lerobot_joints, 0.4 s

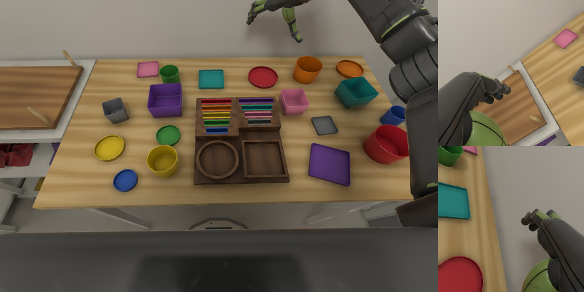R joints 85 28 -67 54 89 -69 -33, 667 -172 162, 7 -5 -100, 60 80 0, 96, tips 15 -36 106, 21 130 107, 4 130 108, -13 131 104, -30 124 84. L joints 51 109 -20 107 106 -80 10, 340 477 327, 0 0 -100, -100 0 0, 96, tips 15 12 123, 21 -106 124, 4 -106 125, -13 -107 122, -28 -104 102. Torso joints 402. Base. Head -1 61. Camera 88 1 503, 49 -1 -87, -1 -100 0
{"right_j1.pos": 85.2, "right_j2.pos": 27.6, "right_j3.pos": -67.0, "right_j4.pos": 53.5, "right_j5.pos": 88.6, "right_j6.pos": -69.2, "right_j7.pos": -32.6, "right_grip.pos": 100, "right_thumb_x.pos": 14.9, "right_thumb_y.pos": -36.2, "right_thumb_z.pos": 105.9, "right_index_x.pos": 21.1, "right_index_y.pos": 129.7, "right_index_z.pos": 107.0, "right_middle_x.pos": 3.8, "right_middle_y.pos": 130.1, "right_middle_z.pos": 107.8, "right_ring_x.pos": -12.7, "right_ring_y.pos": 130.6, "right_ring_z.pos": 104.4, "right_little_x.pos": -30.4, "right_little_y.pos": 124.3, "right_little_z.pos": 84.3, "left_j1.pos": 51.5, "left_j2.pos": 108.6, "left_j3.pos": -20.0, "left_j4.pos": 106.9, "left_j5.pos": 106.1, "left_j6.pos": -80.5, "left_j7.pos": 10.0, "left_grip.pos": 100, "left_thumb_x.pos": 15.0, "left_thumb_y.pos": 12.0, "left_thumb_z.pos": 123.1, "left_index_x.pos": 21.1, "left_index_y.pos": -105.6, "left_index_z.pos": 124.2, "left_middle_x.pos": 4.0, "left_middle_y.pos": -106.2, "left_middle_z.pos": 125.3, "left_ring_x.pos": -12.6, "left_ring_y.pos": -106.9, "left_ring_z.pos": 121.5, "left_little_x.pos": -28.2, "left_little_y.pos": -104.4, "left_little_z.pos": 102.2, "t1.pos": 402.3, "forward.pos": 0.0, "left.pos": 0.0, "turn_left.pos": 0.0, "pan.pos": -0.8, "tilt.pos": 60.8}

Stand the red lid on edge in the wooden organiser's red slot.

{"right_j1.pos": 83.4, "right_j2.pos": 27.9, "right_j3.pos": -64.9, "right_j4.pos": 51.0, "right_j5.pos": 92.0, "right_j6.pos": -70.3, "right_j7.pos": -32.6, "right_grip.pos": 100, "right_thumb_x.pos": 14.2, "right_thumb_y.pos": -36.7, "right_thumb_z.pos": 106.4, "right_index_x.pos": 21.1, "right_index_y.pos": 129.4, "right_index_z.pos": 107.4, "right_middle_x.pos": 3.9, "right_middle_y.pos": 129.5, "right_middle_z.pos": 108.5, "right_ring_x.pos": -12.6, "right_ring_y.pos": 130.6, "right_ring_z.pos": 104.6, "right_little_x.pos": -30.4, "right_little_y.pos": 125.2, "right_little_z.pos": 83.0, "left_j1.pos": 51.5, "left_j2.pos": 108.7, "left_j3.pos": -20.0, "left_j4.pos": 106.9, "left_j5.pos": 106.1, "left_j6.pos": -80.5, "left_j7.pos": 10.0, "left_grip.pos": 100, "left_thumb_x.pos": 15.0, "left_thumb_y.pos": 12.0, "left_thumb_z.pos": 123.1, "left_index_x.pos": 21.1, "left_index_y.pos": -105.6, "left_index_z.pos": 124.2, "left_middle_x.pos": 4.0, "left_middle_y.pos": -106.2, "left_middle_z.pos": 125.3, "left_ring_x.pos": -12.6, "left_ring_y.pos": -106.9, "left_ring_z.pos": 121.5, "left_little_x.pos": -28.2, "left_little_y.pos": -104.3, "left_little_z.pos": 102.2, "t1.pos": 402.3, "forward.pos": -0.1, "left.pos": -0.1, "turn_left.pos": 0.0, "pan.pos": -0.6, "tilt.pos": 60.8}
